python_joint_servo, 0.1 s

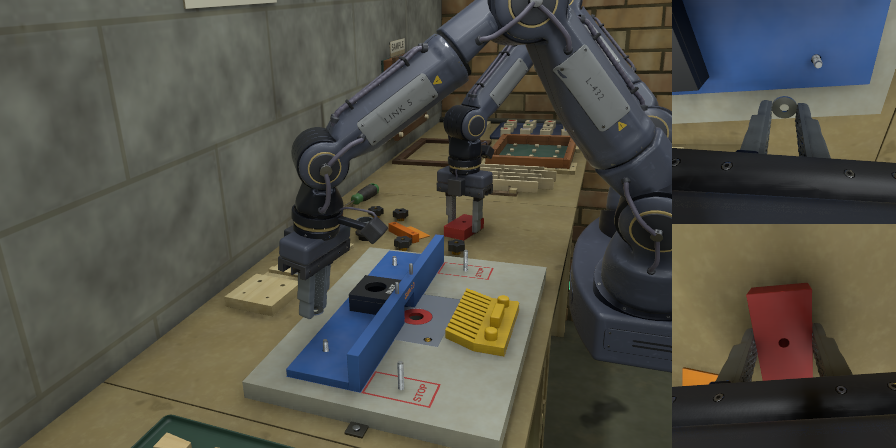R joints 11 37 26 114 -50 49 -23, 412 -149 20, 0 0 -100, -96 28 0, 49. L joints -8 35 -43 86 13 51 -44, 510 399 88, 14 -2 -99, 16 99 0, 22. Torso joints 520. Base. Camera 141 1087 503, 40 -85 -35, -91 -40 -6
right.servo_j([0.195, 0.654, 0.460, 1.984, -0.878, 0.853, -0.409])
right.gripper.move(0.049)
left.servo_j([-0.140, 0.611, -0.751, 1.510, 0.228, 0.885, -0.762])
left.gripper.move(0.022)
torso.move(0.520)
base.move(0.000, 0.000, 0.000)

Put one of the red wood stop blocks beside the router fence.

right.servo_j([0.195, 0.654, 0.460, 1.983, -0.877, 0.854, -0.409])
right.gripper.move(0.039)
left.servo_j([-0.067, 0.571, -0.745, 1.552, 0.223, 0.860, -0.843])
left.gripper.move(0.000)
